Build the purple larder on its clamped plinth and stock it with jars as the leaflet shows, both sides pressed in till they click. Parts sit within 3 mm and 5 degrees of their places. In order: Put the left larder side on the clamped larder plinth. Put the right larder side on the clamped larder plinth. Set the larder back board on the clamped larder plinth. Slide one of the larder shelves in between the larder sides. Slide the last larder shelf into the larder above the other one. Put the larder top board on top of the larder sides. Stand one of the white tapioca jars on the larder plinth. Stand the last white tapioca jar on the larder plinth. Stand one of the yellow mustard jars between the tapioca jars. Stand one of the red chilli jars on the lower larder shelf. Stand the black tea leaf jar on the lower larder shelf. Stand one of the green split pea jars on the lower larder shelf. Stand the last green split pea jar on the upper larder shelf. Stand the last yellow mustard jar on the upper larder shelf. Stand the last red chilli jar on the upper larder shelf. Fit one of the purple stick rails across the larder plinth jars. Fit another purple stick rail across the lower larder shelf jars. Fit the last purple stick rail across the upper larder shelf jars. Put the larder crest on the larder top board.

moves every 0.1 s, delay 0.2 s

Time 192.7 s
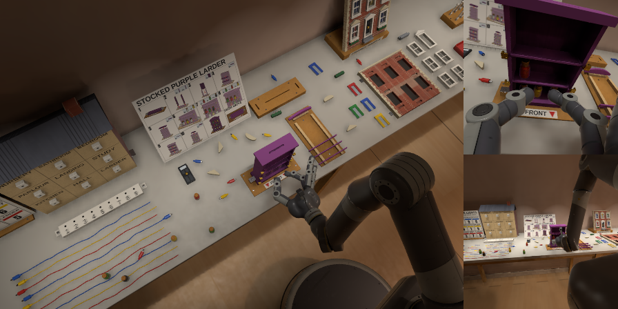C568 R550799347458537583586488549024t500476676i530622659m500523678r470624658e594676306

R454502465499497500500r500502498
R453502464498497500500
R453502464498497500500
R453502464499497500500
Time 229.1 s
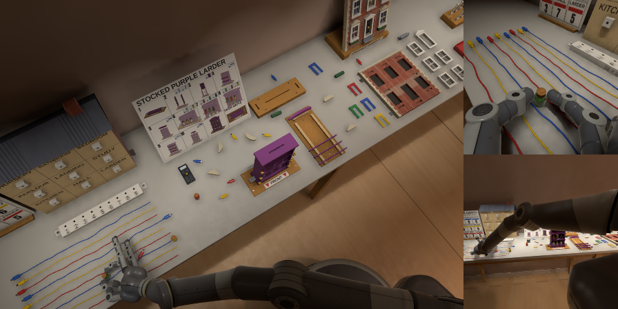C568 R395816267414546522522495597020t500477676i530625657m500520678r470624657e539733255

Rt500503501
Rt500504500i500501499m500497500
Rt500502500m500500501
Rt500502499i500498502m500496499r500497502
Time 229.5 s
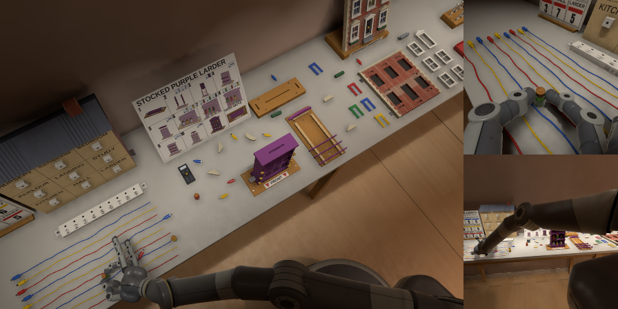C568 R395816267414546522522495597014t500480676i530625657m500517678r470625657e539733255

Ri500495505r500494505
Rt500503499i500493506m500494497r500493506
Ri500493506m500495498r500493505
R500496500r500492506
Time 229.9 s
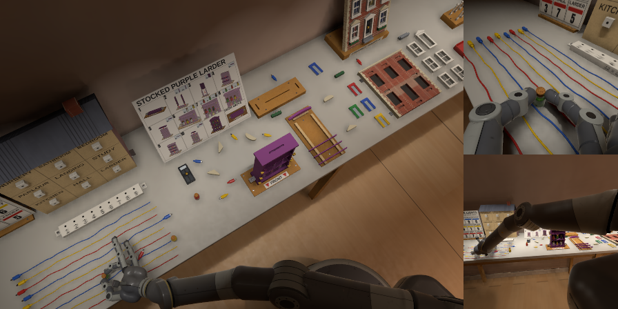C568 R395816267414546522522495597012t500481676i530622659m500516678r470621660e539733255

R500490500i500495503
R500483501i500497502r500496503
R501480500i500497502r500497502
R500479500i500497502
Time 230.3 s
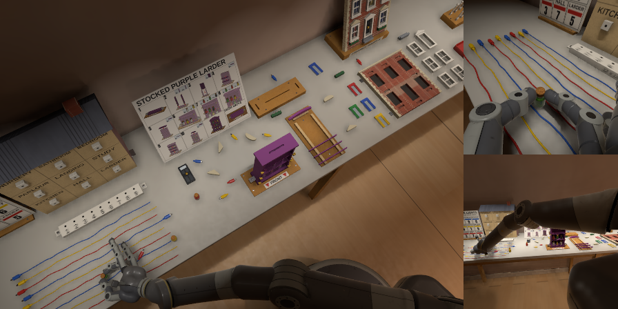C568 R395812267414546522522495597011t500481676i530614665m500516678r470612666e539729256

R500483500
R500489501
hold
hold
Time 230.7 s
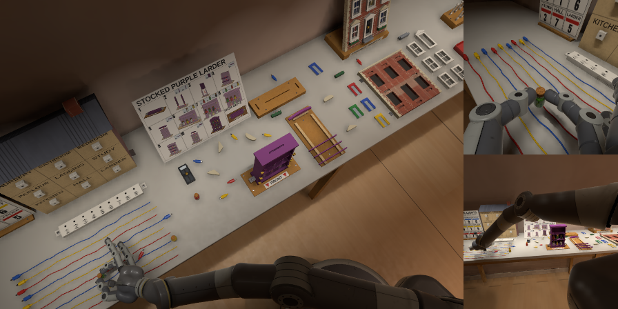C568 R395805267414546521522495597011t500481676i530612667m500516678r470611667e539723257

hold
hold
R507498507500501500500
R515495516500502500500
R525490527500503500500
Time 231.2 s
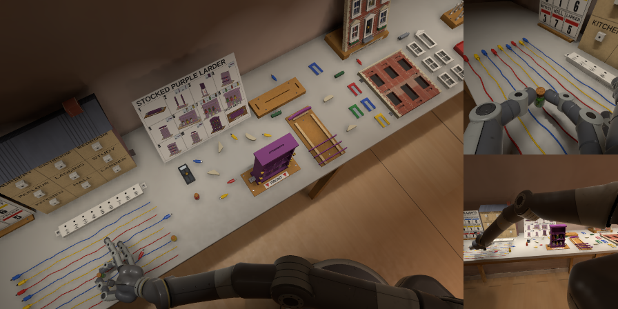C568 R395805267414546522522495597011t500481676i530611667m500516678r470611667e539722257

R533489534500504500500i500499501m500495499r500499501
R537487540500505500500i500498502r500498501e521472540
R539487543499506500500t500504499i500496502m500494498r500497502
R538487541499506500500r500496502
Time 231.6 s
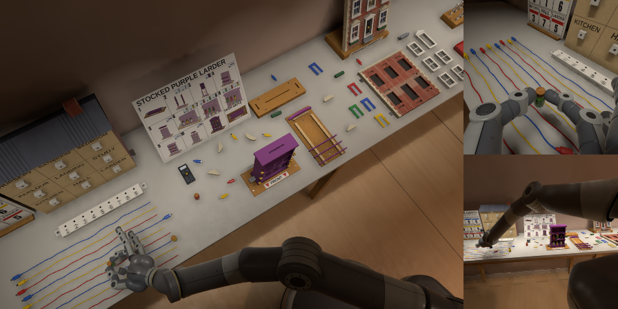C568 R405802278415546526527495596011t500481676i530611667m500516678r470611668e544712269

R534489537500505499500i500498501r500497502
R525492528500503499500i500498501
R516495518500502500500
R508498509
